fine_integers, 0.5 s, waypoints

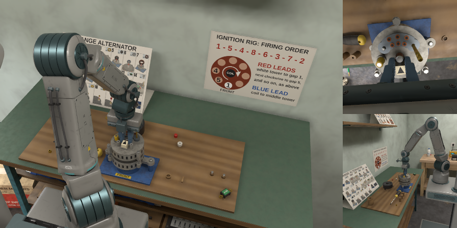R 406 30 167, 0 0 -100, 0 -100 0, 19. Base. Camera -416 -314 1087, 73 17 -67, 26 -96 4
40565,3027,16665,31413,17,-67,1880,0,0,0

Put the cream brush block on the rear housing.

40563,3029,16654,31421,3,-57,3380,1,3,-2
